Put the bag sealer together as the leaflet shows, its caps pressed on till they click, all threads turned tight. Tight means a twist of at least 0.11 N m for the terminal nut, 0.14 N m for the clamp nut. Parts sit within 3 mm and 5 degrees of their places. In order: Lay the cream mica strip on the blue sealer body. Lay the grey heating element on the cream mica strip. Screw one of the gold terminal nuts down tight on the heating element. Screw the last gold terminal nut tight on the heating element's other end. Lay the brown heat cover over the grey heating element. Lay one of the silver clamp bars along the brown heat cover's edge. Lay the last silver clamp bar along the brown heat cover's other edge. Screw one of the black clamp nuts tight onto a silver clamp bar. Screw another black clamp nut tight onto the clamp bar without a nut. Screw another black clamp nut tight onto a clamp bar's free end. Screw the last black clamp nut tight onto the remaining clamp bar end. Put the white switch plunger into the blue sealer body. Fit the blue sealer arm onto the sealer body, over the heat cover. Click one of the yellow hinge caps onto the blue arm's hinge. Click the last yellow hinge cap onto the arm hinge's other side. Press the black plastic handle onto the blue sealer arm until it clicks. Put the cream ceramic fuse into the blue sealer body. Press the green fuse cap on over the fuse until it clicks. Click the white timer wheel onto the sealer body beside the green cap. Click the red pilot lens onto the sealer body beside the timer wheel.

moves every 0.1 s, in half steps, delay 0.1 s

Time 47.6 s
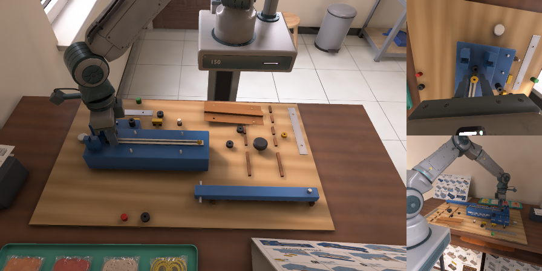C551 R443639357499600500458500591026e501536406

R500500500500388500500
R500500500500388500500
R500500500500386500500
R500500500500386500500
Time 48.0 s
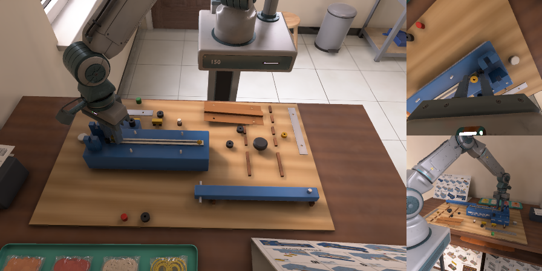C551 R443640357499600499405500530026e495533410

R500500500500386500500e475494519
R500500500500386500500
R500500500500386500500
R500500500500386500500
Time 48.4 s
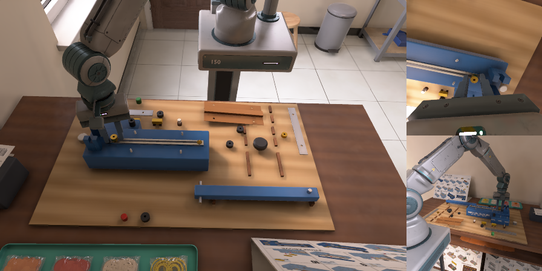C551 R443640357499600499413499450026e489532415

R500500500500386500500
R500500500500386500500
R500498500500390500500
R500500500500408500500
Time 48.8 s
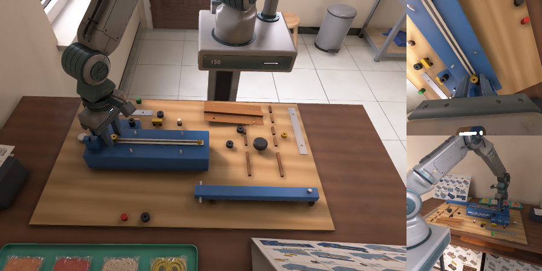C551 R443639357500600499478499403026e482532419

R502500500500436500482
R502500500500486500500
R500500500500538500500
R500500500500580500500
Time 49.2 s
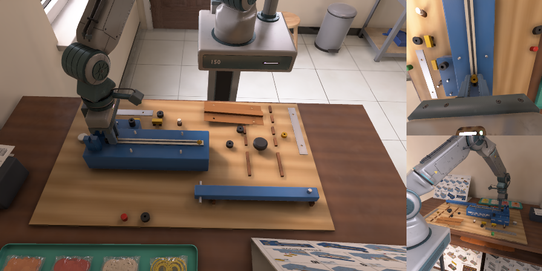C551 R443640357500600499492499400016e481532420

R500500500500604500500
R500500500500612500500e535500474
R500500500500614500500
R500500500500614500500
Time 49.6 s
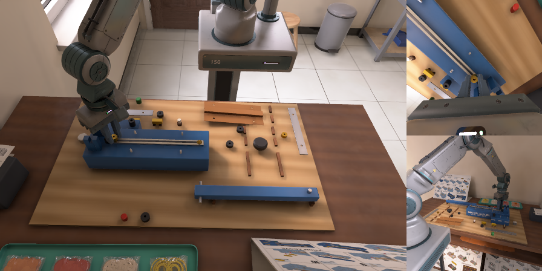C551 R443640357500600499424499435016e488532416

R500500500500614500500
R500500500500614500500
R500500500502614500500
R500500500502614500500
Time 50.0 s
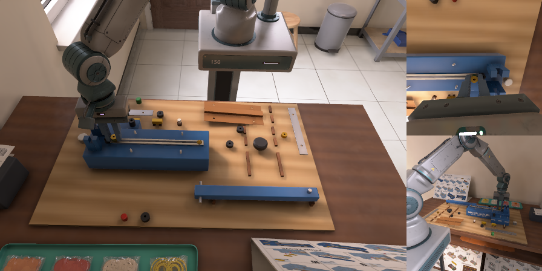C551 R443640357500600499401500512016e494533411

R500500500500614500500
R500500500500612500500
R500500500500612500500
R500500500500614500500
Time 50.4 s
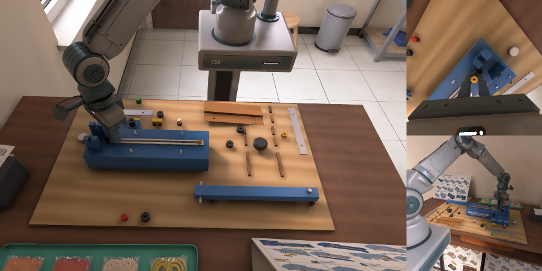C551 R443640357500600500441500581016e499535407

R500500500500614500500e533518474
R500500500500614500500
R500500500500614502500
R500500500502614502500
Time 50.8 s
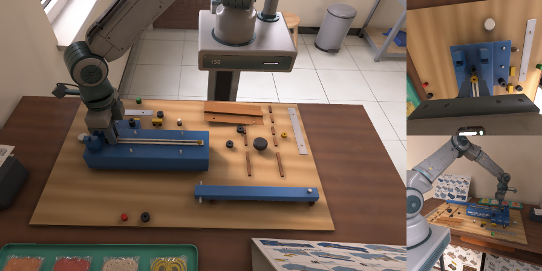C551 R443640357500600499521501598016e506539402

R500500500500614500500
R500500500500614500500
R500500500500614500500
R500500500500614500500
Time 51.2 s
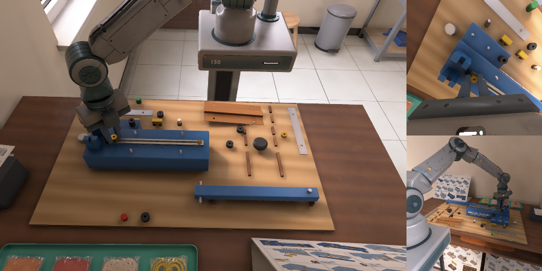C551 R443640357500600499586500551016e511543398

R500500500500614500500
R500500500500614500500e525528479
R500500500500610500500
R500500500502600500500
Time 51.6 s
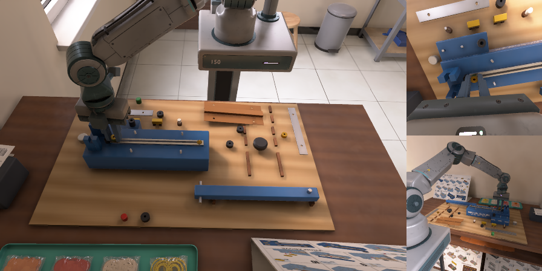C551 R443640357500600499596500472016e516548394

R500500500502582500500
R500500500500548500500
R500500500500518502500
hold
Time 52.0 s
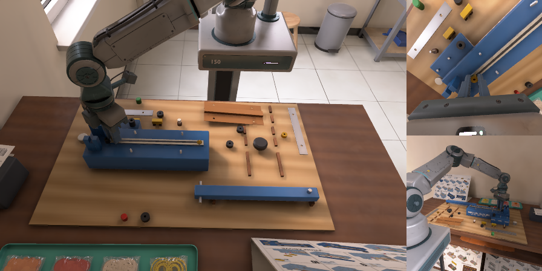C551 R443640357500600500578500437016e517550393

hold
R500500500500468500510
R500500500500434500500
R500500500500406500500e487482511
